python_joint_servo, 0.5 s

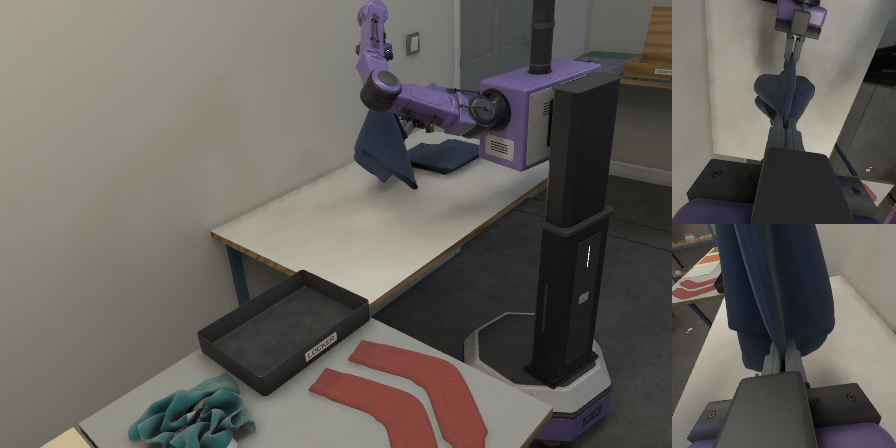R joints 60 7 114 85 -66 -61 -28, 443 221 216, -17 89 -43, 98 20 2, 9. L joints 143 64 71 102 -5 -141 17, 424 305 423, 4 -8 -100, -98 -20 -2, 5. Torso joints 752. Base. Camera -1062 1425 900, 76 -46 -46, -56 -82 -10
right.servo_j([1.054, 0.126, 1.995, 1.490, -1.160, -1.059, -0.484])
right.gripper.move(0.009)
left.servo_j([2.497, 1.117, 1.241, 1.777, -0.081, -2.455, 0.291])
left.gripper.move(0.005)
torso.move(0.752)
base.move(0.000, 0.000, 0.000)

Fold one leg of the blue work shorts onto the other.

right.servo_j([1.146, 0.049, 2.023, 1.295, -1.125, -1.147, -0.567])
right.gripper.move(0.005)
left.servo_j([2.397, 1.065, 1.305, 1.649, -0.252, -2.375, 0.138])
base.move(0.000, 0.000, 0.001)
